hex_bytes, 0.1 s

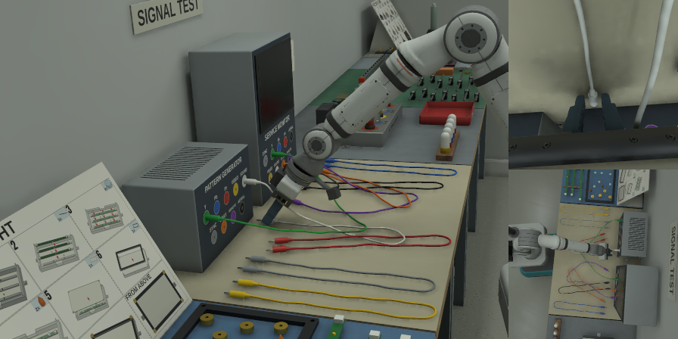R -8 613 1432, -55 82 18, -32 0 -95, 23. Camera 631, -2 33 94, 100 7 0

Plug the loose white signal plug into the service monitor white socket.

8047FE805800800800CB2
